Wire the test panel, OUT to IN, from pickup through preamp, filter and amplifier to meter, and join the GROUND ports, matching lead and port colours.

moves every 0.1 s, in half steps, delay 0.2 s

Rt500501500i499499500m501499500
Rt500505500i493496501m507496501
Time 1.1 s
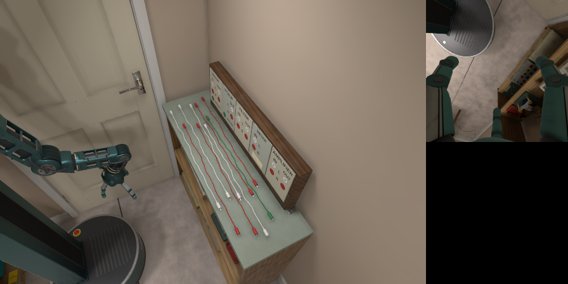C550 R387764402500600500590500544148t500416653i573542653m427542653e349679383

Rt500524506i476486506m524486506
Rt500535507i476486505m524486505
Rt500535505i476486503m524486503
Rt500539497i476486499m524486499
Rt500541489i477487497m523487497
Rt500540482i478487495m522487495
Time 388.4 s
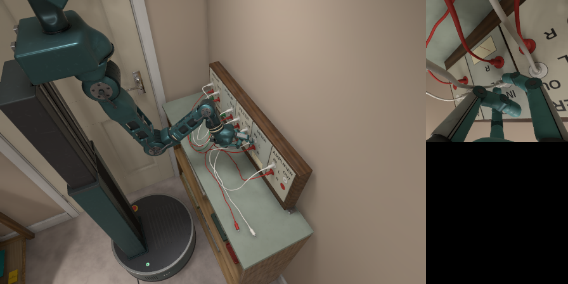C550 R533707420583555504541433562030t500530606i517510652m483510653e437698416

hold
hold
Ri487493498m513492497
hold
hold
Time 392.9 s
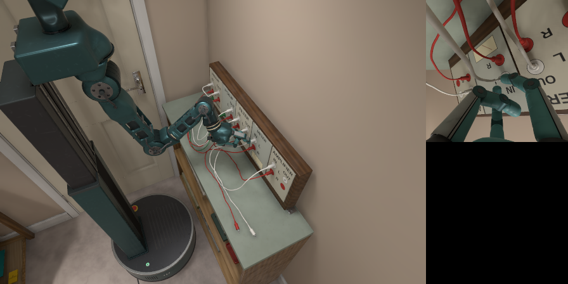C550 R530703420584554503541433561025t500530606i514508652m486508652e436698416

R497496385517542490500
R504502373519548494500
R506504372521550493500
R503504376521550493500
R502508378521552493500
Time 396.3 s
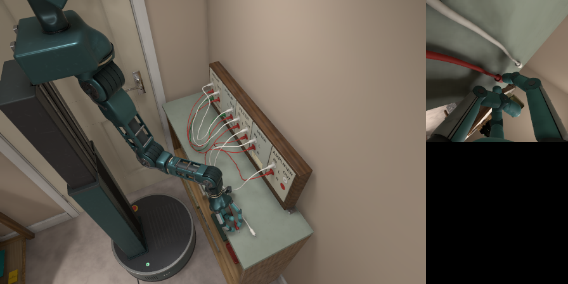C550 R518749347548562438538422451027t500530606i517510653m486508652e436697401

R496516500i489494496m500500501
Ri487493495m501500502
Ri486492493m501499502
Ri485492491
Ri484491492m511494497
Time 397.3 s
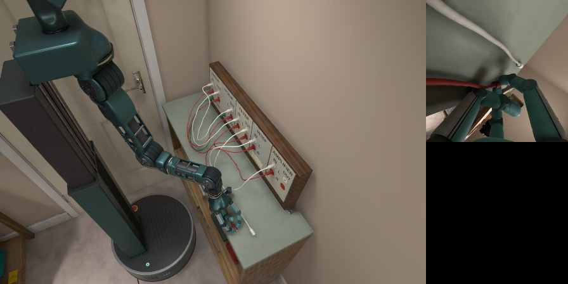C550 R518749347549561437537421451021t500529607i511506652m487507653e436698401

hold
hold
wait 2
R496514500
R496508500
R496504502
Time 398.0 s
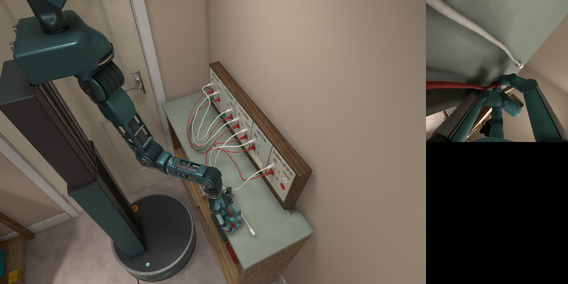C550 R518749347549561437537421451021t500529607i511506651m487507652e436698401

R496498502
R496488502
R496480502
R500482500
hold
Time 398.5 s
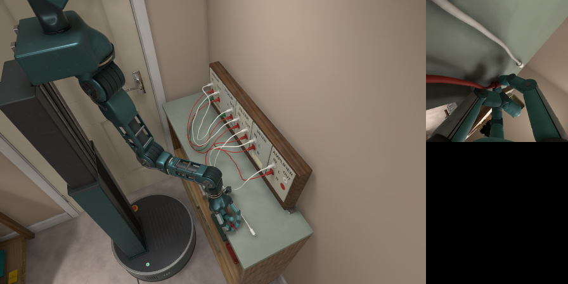C550 R517748347547563438538422450020t500529606i510506651m487507652e436698401

hold
hold
hold
Rt500500499
Rt500500498
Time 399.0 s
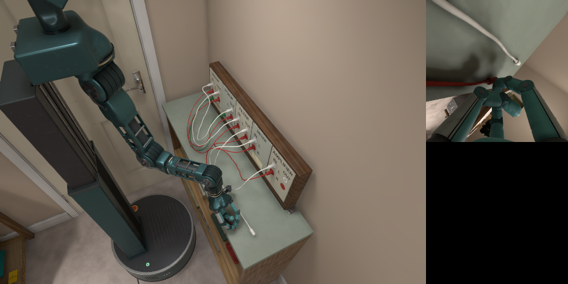C550 R517746347547563438538422450011t500529606i504502647m493504650e436698401

Rt500500499i512507505m492505503
hold
Rt500500501
Rt500500501
Rt500500501
hold
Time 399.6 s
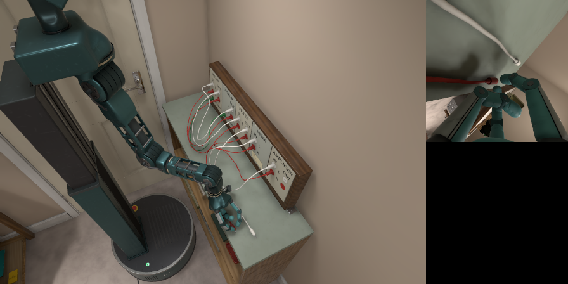C550 R517746347547563438538422450025t500530606i514508652m486508652e436698401

hold
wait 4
R500486500
R500472500
R504468505
R510474508503500501500
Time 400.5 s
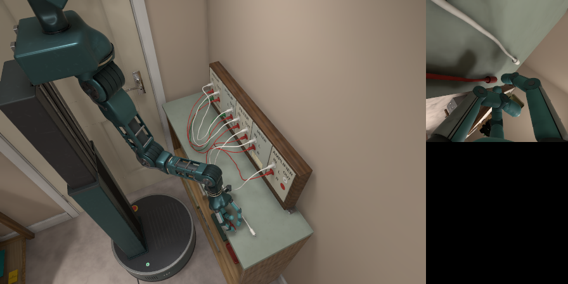C550 R517744347547563438538422450026t500529606i515509652m485509653e436698401

R513494509
R510512507
R504516505501500502500
hold
hold
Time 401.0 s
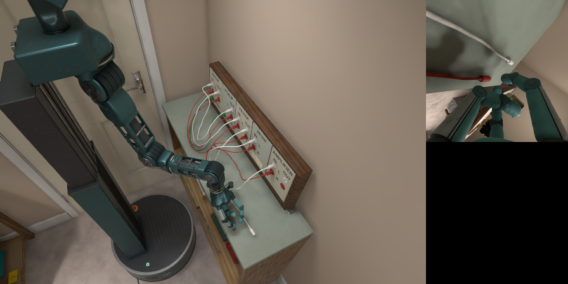C550 R519742349547564439539423449026t500530606i515509652m485509653e438697401

hold
R490514498500504500500
R480526496500508500500
R478534495501510502500
R483534497
R491528500502504499500
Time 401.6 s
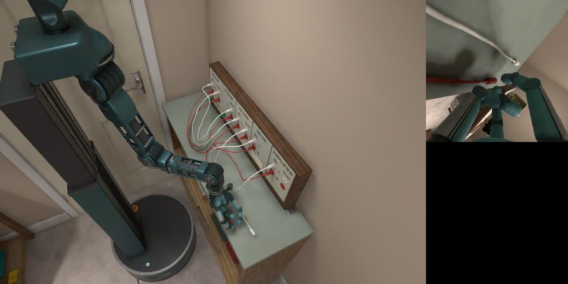C550 R517746348544564438537423448026t500530606i515509652m485509653e437697401

R496522500
R498516501
R498516501
Ri500500501
hold
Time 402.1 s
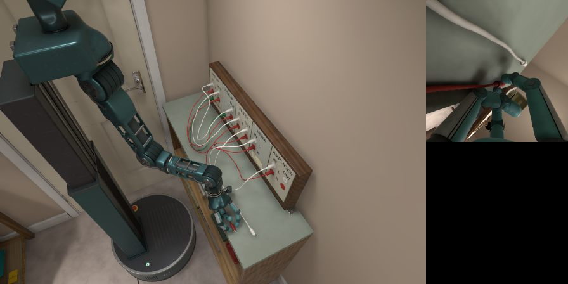C550 R515750348543563436535423447027t500530606i515509652m484509652e436697402

Rm501500501
Ri485492495m514492495
Ri481489488m518489490
Ri481489488
Ri486491490m513491492
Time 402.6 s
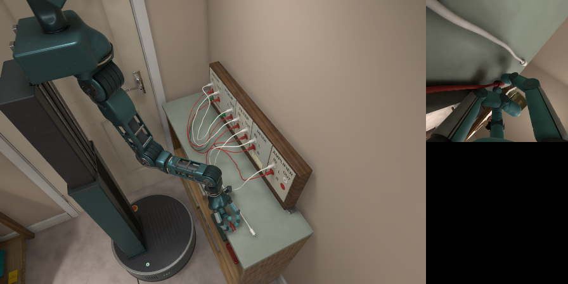C550 R516749348544563436535422447022t500529606i512507652m487508652e436698402

Ri488492492m512491492
Ri489492493m512491493
Ri489491493m511491493
Ri490491494m511491494
Ri490491494m510491494
Ri491491494m510490494
Ri491491494m509490494
Ri492491494m509490494
Ri492491495m508490495
Ri505503500m497501500
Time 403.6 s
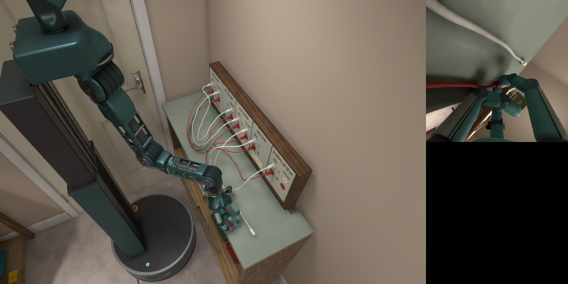C550 R516749348544563436535423447022t500530606i511507651m487507651e436698402

Rt500500499i508505500m496502500
Ri510506499m495503500
Ri505503500m496502501
Ri499499500m498501502
Ri495497501m500500504
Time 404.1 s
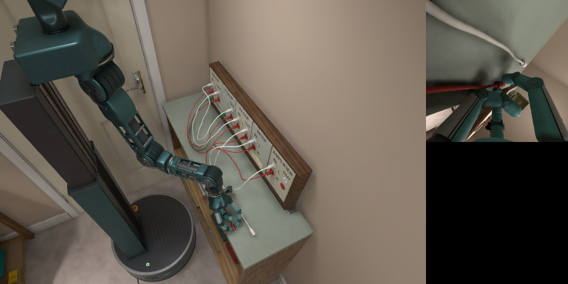C550 R516750348544563436535423447029t500529606i518510650m484509650e437698402

Rt500500501m504498503
Ri497498500m505497502
Rm505497502
Rm504498500
Rm502499499
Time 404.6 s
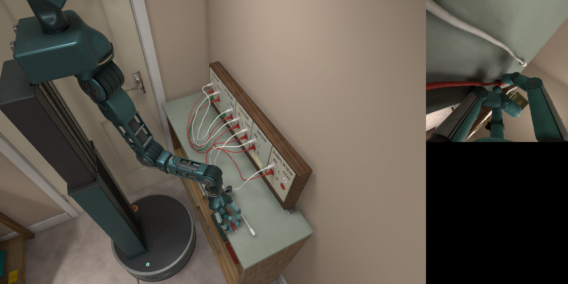C550 R516749348544563436535423447026t500530606i516509651m486508652e436697402

Rm500500497
Rm498501497
Rm497502497
R494516501503500503500i484491493m500500501
Ri481489488m515491493
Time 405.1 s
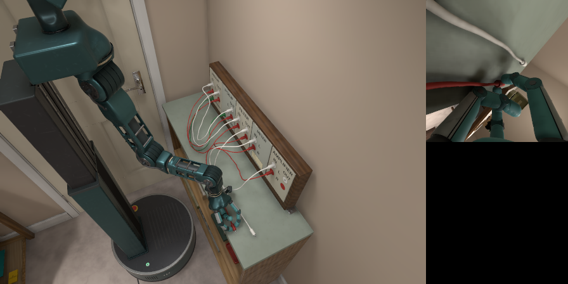C550 R516750348543563436535423447026t500529606i515509650m485509650e437698402

Rm519489487
Ri485491489m517490488
Ri488493492m516490489
Ri489493493m515490490
Ri489493493m515490490
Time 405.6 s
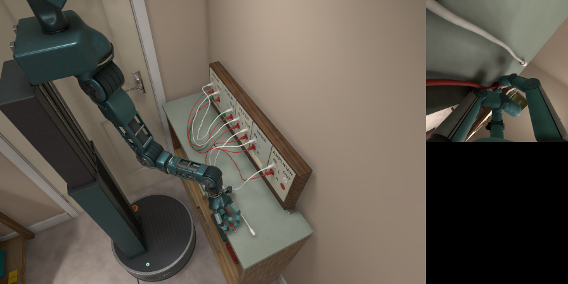C550 R516750348544563436535423447021t500529607i511506647m487507649e436698401

Rt500500499i489492494m514490491
Ri490492494m514490491
Ri490492494m514489491
Rt500500501i490492494m513489491
Ri491492494m513489491
Ri491492495m513489491
R495512504i492492495m513489491
R495508504i492492495m512488491
R495502504t500500499i492492495m512488491
R495498504t500500498i492492495m512488491
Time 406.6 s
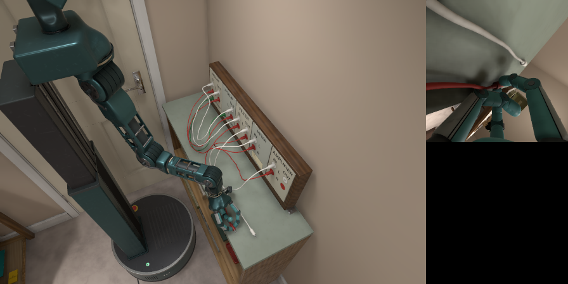C550 R516750348544564436535423447021t500529607i511506648m487507649e436698401

R497490503i492492494m512488491
R500480500i491492494m512488491
R502480499t500500501i491492494m512488491
R500488500i491492495m512488491
R500496500i492492495m512489491
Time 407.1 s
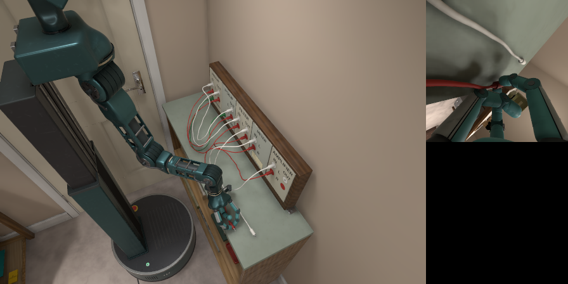C550 R515747348543565437536424446021t500529605i511506648m488507649e436698402

hold
hold
R500506500
R500514500
R500516500
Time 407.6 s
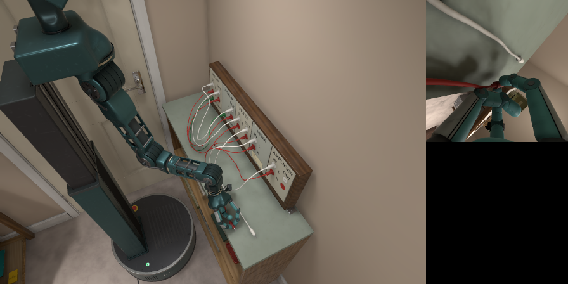C550 R515746348543565437536424446021t500529606i511506648m488507649e436698401

R500514500
hold
R500504500
hold
hold
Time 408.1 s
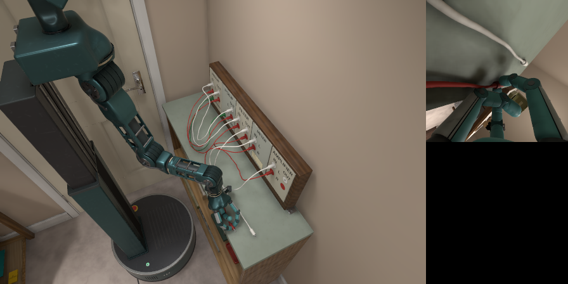C550 R515749348543565437536424446021t500529606i511506648m488507649e436698401

Ri506503499m496502499
Ri509505498m490506498
Ri509505498
Rt500500499i507504501m494504501
Ri500500504m501499504
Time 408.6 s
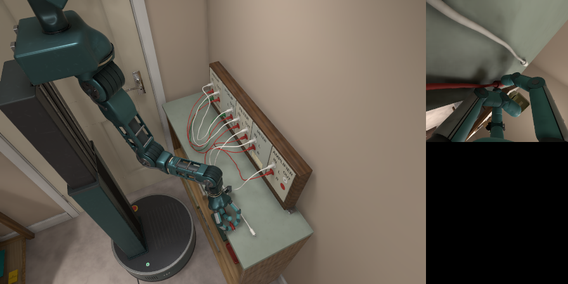C550 R515750348543565437536424446031t500529606i518510646m481511647e436698401

Ri494497503m507496503
Ri494496503m506497503
Rt500500501i497498503m503498502
hold
Rt500500501
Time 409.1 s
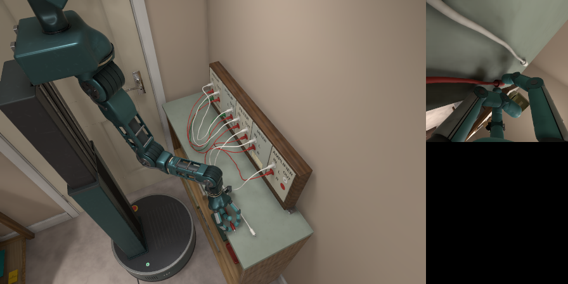C550 R515749348543565437536424446027t500529605i516509651m484509652e436698401

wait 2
R500478500
R500460500
R501462502500504500500
R503480503497508499500
R503492503497508499500
